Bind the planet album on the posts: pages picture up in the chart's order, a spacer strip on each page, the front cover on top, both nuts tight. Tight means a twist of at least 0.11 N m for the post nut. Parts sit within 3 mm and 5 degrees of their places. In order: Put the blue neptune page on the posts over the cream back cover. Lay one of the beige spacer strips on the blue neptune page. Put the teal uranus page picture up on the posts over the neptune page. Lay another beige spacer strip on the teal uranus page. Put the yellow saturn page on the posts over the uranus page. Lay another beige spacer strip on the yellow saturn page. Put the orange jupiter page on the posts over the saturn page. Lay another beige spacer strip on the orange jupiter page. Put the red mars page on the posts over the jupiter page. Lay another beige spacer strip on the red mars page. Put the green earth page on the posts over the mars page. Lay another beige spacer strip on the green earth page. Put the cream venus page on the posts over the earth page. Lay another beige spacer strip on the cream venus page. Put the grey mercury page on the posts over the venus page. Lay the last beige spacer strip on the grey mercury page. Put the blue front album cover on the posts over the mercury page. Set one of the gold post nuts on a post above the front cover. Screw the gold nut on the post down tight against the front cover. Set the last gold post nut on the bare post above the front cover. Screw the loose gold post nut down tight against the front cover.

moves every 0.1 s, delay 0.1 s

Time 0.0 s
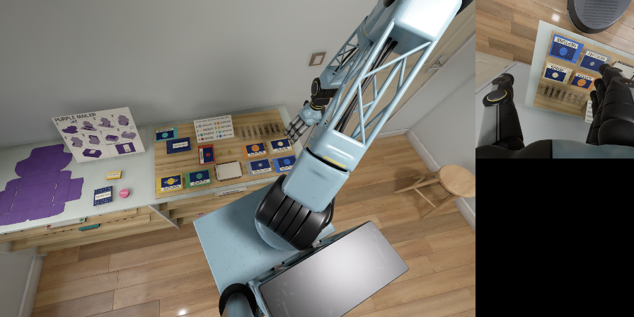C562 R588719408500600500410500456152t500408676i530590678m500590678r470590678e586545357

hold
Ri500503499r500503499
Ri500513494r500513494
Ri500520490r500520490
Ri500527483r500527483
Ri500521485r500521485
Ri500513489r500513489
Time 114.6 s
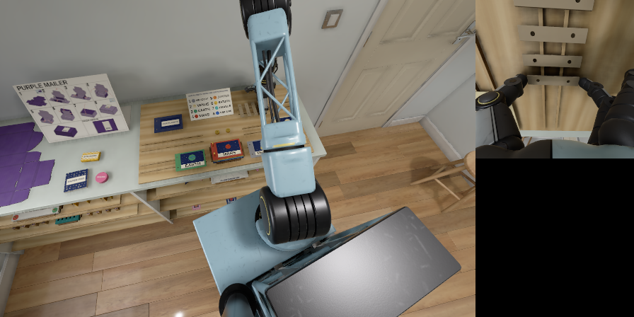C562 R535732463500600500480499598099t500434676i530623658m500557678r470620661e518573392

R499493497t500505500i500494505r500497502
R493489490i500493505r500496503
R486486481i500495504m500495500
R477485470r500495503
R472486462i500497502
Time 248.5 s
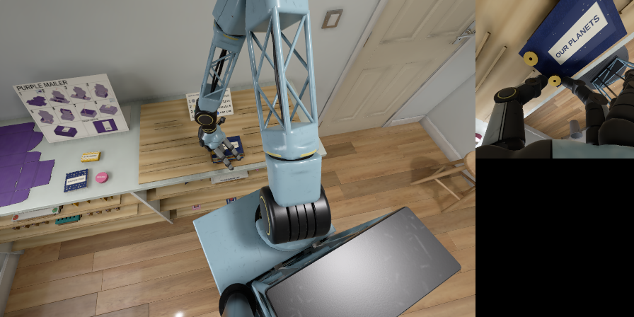C562 R473717377500600500581500442024t500475676i530624657m500522678r470625657e515540367

R500500499500511500500t500501500m500499500
R500500500500516500500t500503499i500498502m500495498r500497502
R501500500500521500500i500496504r500493506
R500500500500530500500t500505499i500494505m500493498r500493506
R500500500500538499500i500492506m500494498r500493505
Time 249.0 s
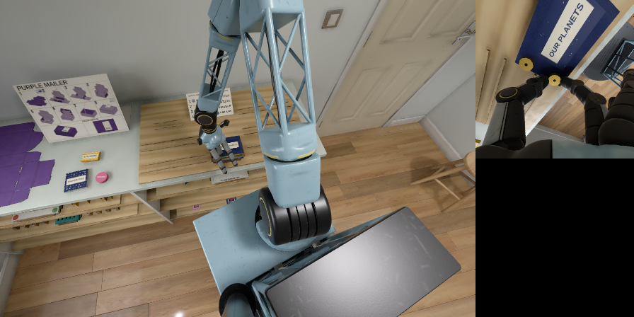C562 R473717376500600500561500421021t500477676i530622659m500520678r470620660e512539365

R500500500500547499500i500492506r500492506e477494487
R501500500500554500500i500493505r500492505
R501500500500557500500i500494504r500494504
R501499500500557500500i500495504r500496503
R500499500500557500500
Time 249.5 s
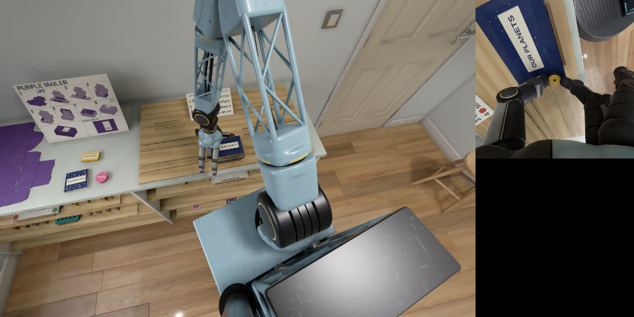C562 R473717376500600500473500404020t500477676i530611667m500520678r470610668e501537359

R500500500500558500500
R500500500500558500500
R500500500500557500500
R500500499499557500500t500504498i500501499m500496499
R500500499499557500500
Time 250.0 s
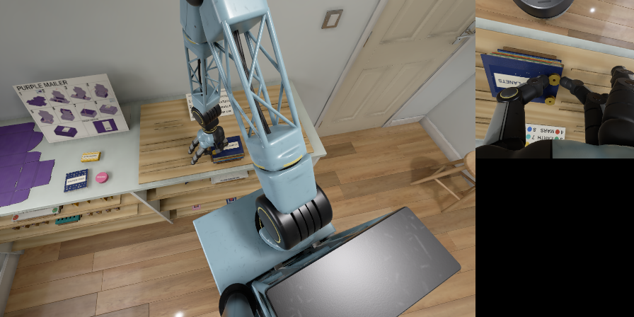C562 R473717376500600500403500477019t500477676i530609669m500519678r470608669e492536354

R500500499500557500500
R499500499500557500500i500499501e481500488
R500500499500557500500
R500500500500558500500
R500500500500558500500i500501499
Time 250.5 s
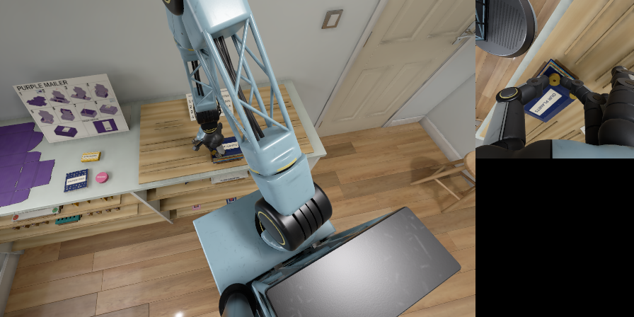C562 R473717376500600500433500574019t500478676i530609669m500520678r470608669e484536349

R499500500500557500500
R499500500500557500500
R500500500500557500500i500499501
R500500500501557500500
R500500500501557500500
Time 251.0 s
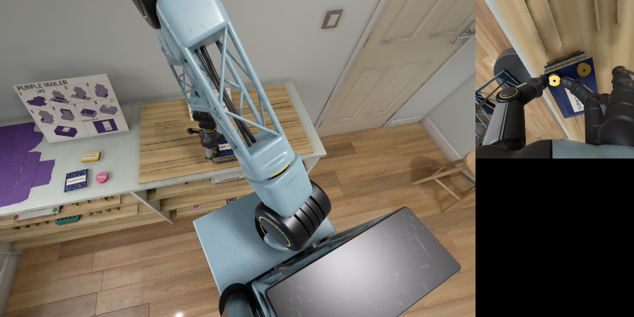C562 R473717376500600500542500591019t500477676i530609669m500520678r470608669e473537341

R500500500500556500500i500501499
R499500500500553500500
R499500500501551500500
R500500500501550500500i500499500
R500500500500549500500
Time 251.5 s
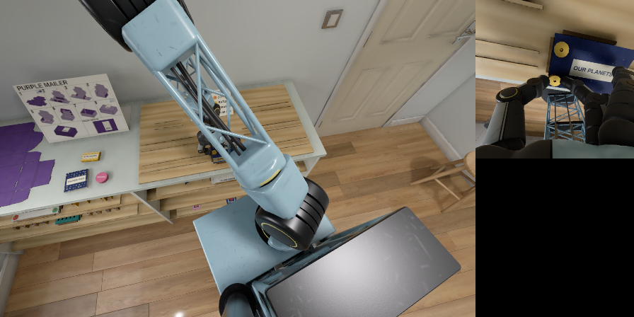C562 R472717376500600500597500524019t500478675i530610668m500520678r470608669e463540334

R500500500500548500500e478510483
R500500500501546500500
R500500500501545500500
R500500500500545501500e482510487
R500500500500543501500
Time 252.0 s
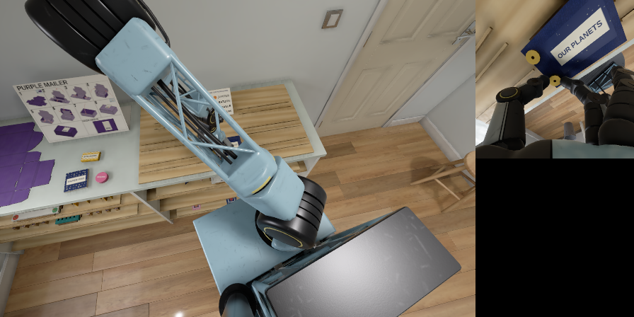C562 R472717376500600500581500442019t500478675i530608669m500521678r470608669e453545326

R500500500500541500500
R500500500500535500500
R500500500500527500500
R500500500500517500500
hold
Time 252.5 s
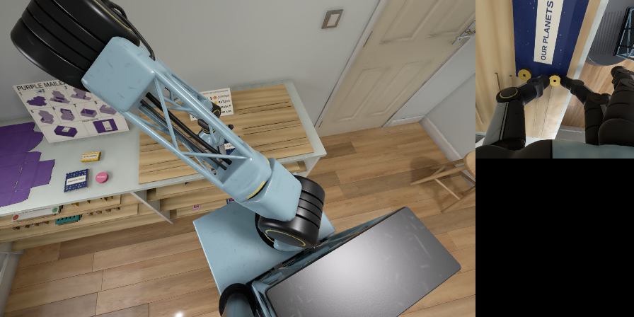C562 R472717376500600500531500405019t500478675i530608669m500521678r470608669e446549322

hold
R500500500500500500500
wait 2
R500500499500497500500t500501500m500497499
R500500499500493500500t500501500m500499500
R500500499500488500500t500499500m500501500e501499500
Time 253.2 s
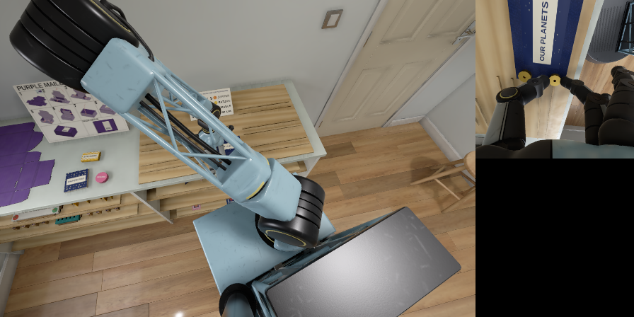C562 R472717376500600500529500404019t500478675i530608669m500521678r470608669e446549321

R500500500500481500500
R500500500500471500500t500499500m500502500
R500500500500463499500t500499500m500502500
R500500500500458499500t500497500m500503500
R500500500500456500500
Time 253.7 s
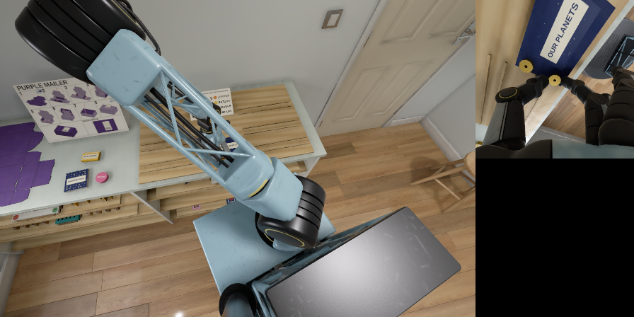C562 R472717376500600500567500425023t500476676i530608669m500522678r470608669e449547323

R501500500499455500500i500501499r500501499e516491513
R501500500499454500500i500508494r500508494
R499499500500454500500i500511492r500512491
R500499500500453500500i500512491r500512491
R501500500500452500500i500509494r500508494e518493514
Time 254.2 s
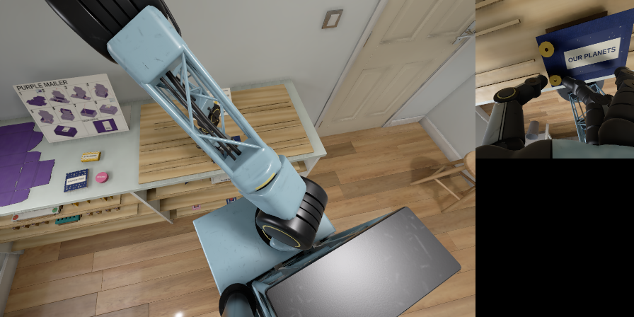C562 R472717376500600500600500499027t500474676i530615664m500525678r470615665e459542331

R500500501500451500500r500505496
R500500500500449499500i500502498
R501500500499447499500r500502498
R501500500499444500500i500502498
R500500500499443500500t500499500
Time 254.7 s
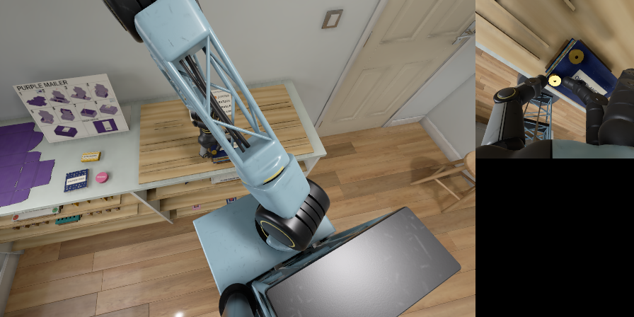C562 R472717376501600500560500580028t500474676i530621660m500525678r470624658e468538338

R501500500500442500500
R500500500500442500500
R500500500499442500500
R500499501499442500500
R500499500500442500500
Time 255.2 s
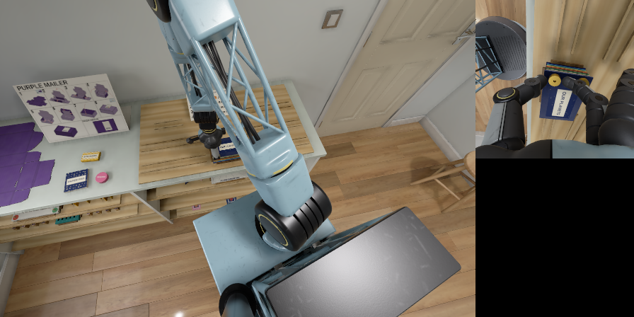C562 R472717376500600500458500591028t500473676i530623659m500525678r470625657e480536346

R500500500500442500500i500503497
R500501500500442500500
R500500500499443500500
R501500500499443500500
R501500500500442500500
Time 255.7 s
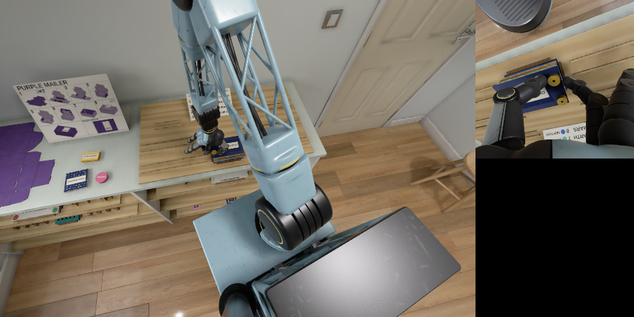C562 R472717376500600500400500506028t500473676i530622659m500525678r470625657e489536351

R500500500500442500500e512501508
R500500500500442500500
R500500500500442500500
R501500500500442500500
R500500500500442500500
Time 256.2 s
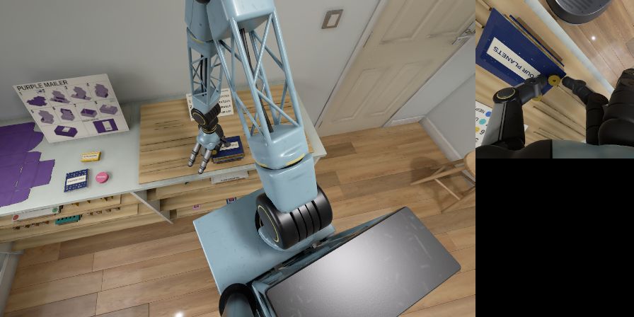C562 R473717376500600500447500415028t500473676i530622659m500525678r470625657e496536356

R500500500500442500500
R500500500500442500500e522504513
R501500500500446500500e522505513
R500500499499453501500e521505512
R500500500499462501500
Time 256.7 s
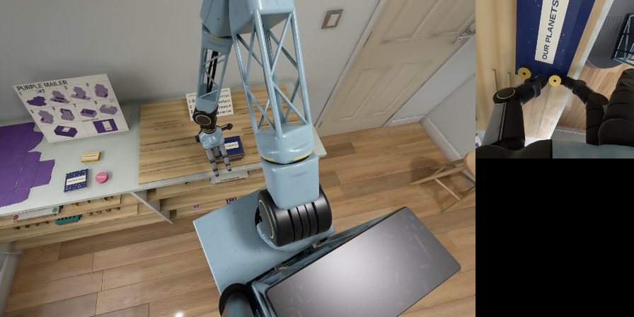C562 R473717377501600500548500412028t500473676i530622659m500525678r470625657e507538363

R500500500500472500500
R500500500500482500500
R500500499500492500500
R500500500
hold
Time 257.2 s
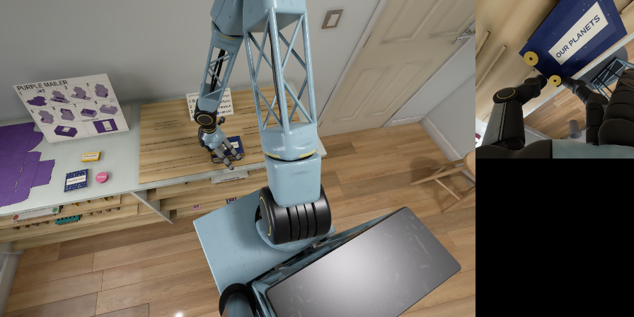C562 R473717377500600500582500443028t500473676i530622659m500525678r470625657e513540366

hold
R500500500500502500500t500503500i500503498m500496500
R501500499500504500500t500505500m500494500
R500500499500508500500m500494500
R500500499500511500500t500505500m500494499
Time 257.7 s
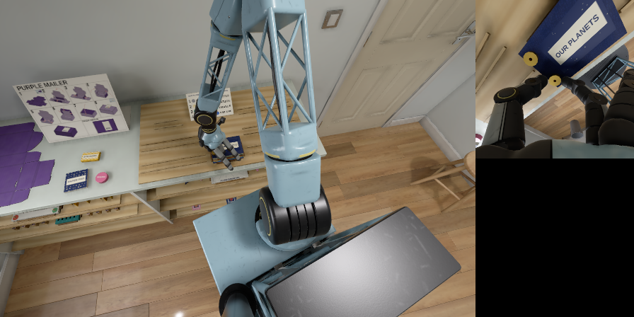C562 R473717376500600500580500440022t500476676i530624658m500521679r470625657e512539366

R500500500500516500500t500502499i500499501m500496498r500499501
R500500500500522500500t500503498i500494505m500494497r500495505
R500500500500530500500i500493506r500493506
R500499500500538500500t500503499i500492506r500493506
R500499501500548500500i500492506m500495499r500494505
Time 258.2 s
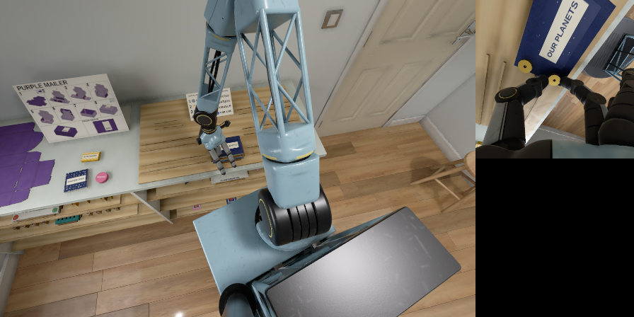C562 R473717376500600500549500413020t500476675i530619662m500520678r470619662e506538362

R501500501500555500500i500492506m500496499r500494505
R500500500500558500500
R500500500500559499500i500495503r500499500
R500500500500559499500
R500500500500558500500
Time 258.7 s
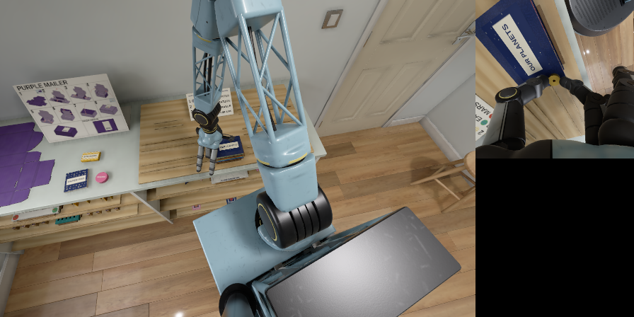C562 R473717376500600500460500408019t500477675i530610668m500519678r470613667e498536357

R500500500500558500500
R500500500500559500500
R500500500500559500500
R501500500500558500500
R501500500500558500500
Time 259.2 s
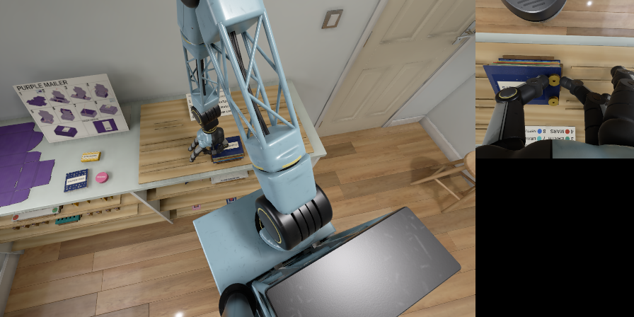C562 R473717376500600500400500493019t500477675i530608669m500519678r470609669e490536352

R500500500500558500500
R500500500500559500500m500495499
R500500500500559500500
R500500499500558500500e482502488
R500500499500558500500
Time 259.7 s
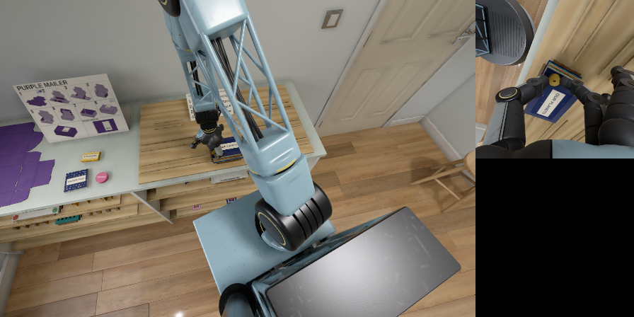C562 R472717376500600500447500585019t500477675i530608669m500519678r470609669e482536347

R500500499500558500500
R500500499501558500500e478504485
R500500499501559500500
R500500499500558500500e475506483
R500501499500555501500e475508483
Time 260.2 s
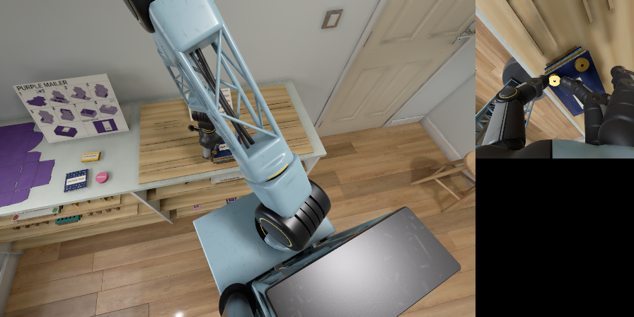C562 R472717376500600500550500587019t500477675i530608669m500520678r470609669e471538340

R500500499500552500500
R500500499500550500500
R500500499501548500500
R500501499501546500500
R499500499500542500500
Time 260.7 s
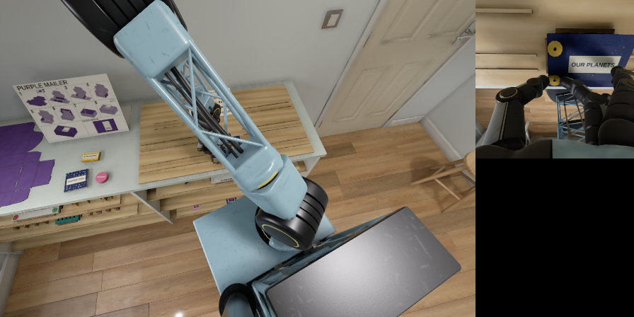C562 R473717376500600500600500508019t500478675i530608669m500520678r470609669e459542331

R499500500500537500500
R499501500500529500500
R500501500500519500500
R499500499500509500500
hold
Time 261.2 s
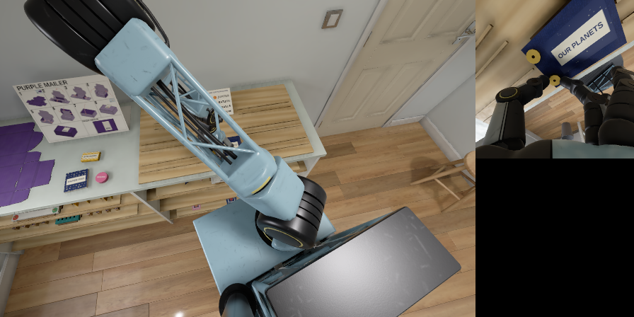C562 R472717376500600500586500449019t500478675i530608669m500520678r470609669e452545326

R500501500
R500501500
Rm500496499r500504497
R500501500500497500500t500501500m500499500r500501499
R500501500500493500500t500499500m500501500r500501500
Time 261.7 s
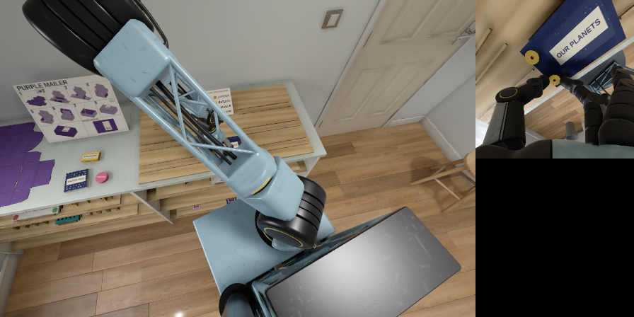C562 R472717376500600500585500447019t500478675i530608669m500520678r470609669e452545326

R500501500500488500500e502499502
R500501499500482500500t500498500m500501500
R500500500500475500500t500498500m500501500r500501500
R501500501499467500500t500497500m500503500
R501500501499459500500t500498500r500499501
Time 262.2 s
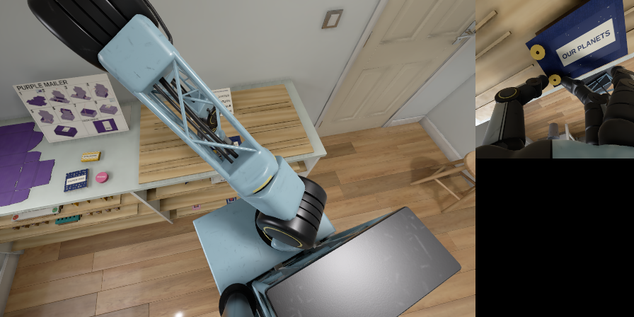C562 R473717375500600500596500472023t500476675i530608669m500522679r470610669e455544328

R500500500500456500500i500508495r500507495
R500499500500460500500t500499500i500512492r500512491
R500500500500467500500i500513491r500511491
R500502500500476500500i500509493m500500499e507498508
R500503500500485500500r500505496
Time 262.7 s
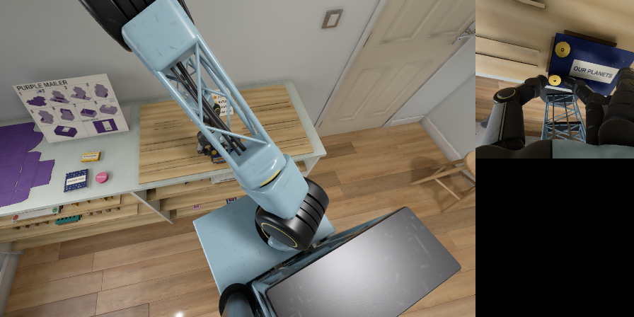C562 R472717376500600500591500541027t500474675i530619662m500525679r470618663e464540335

R500502499500493500500i500503497
hold
Rr500505496
Ri500504497
Rt500502500i500503497m500499500
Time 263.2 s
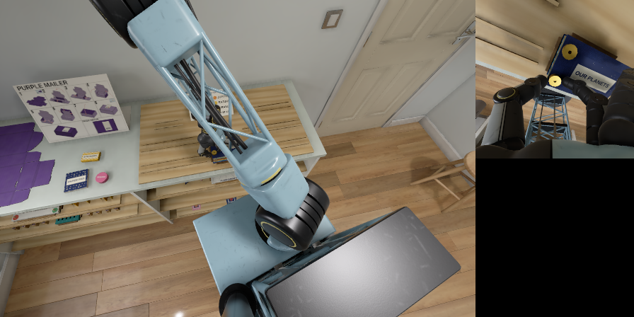C562 R472718376500600500584500554027t500474675i530621660m500524678r470622659e464540336

Rt500504500m500496500
R501500501500501500500i500501499
R501500501500502500500t500504500m500496500
R500500500500503500500t500499500m500496500
R500500500500504500500m500500501
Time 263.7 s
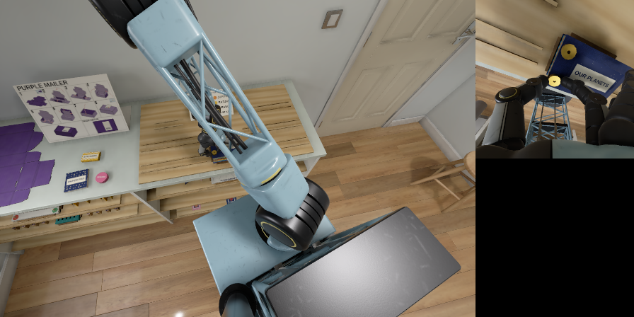C562 R473718376500600500585500553021t500477676i530625657m500521678r470624657e464540336

R500501500500505500500t500504499i500498501m500495498r500499501
R500501500500508500500t500510497i500493506m500487495r500495504
R500500500500510500500t500515495i500493506m500480492r500493506
R500500500500512500500t500513495i500492506r500493506
R500500500500512500500t500513495i500492506m500480492r500492506
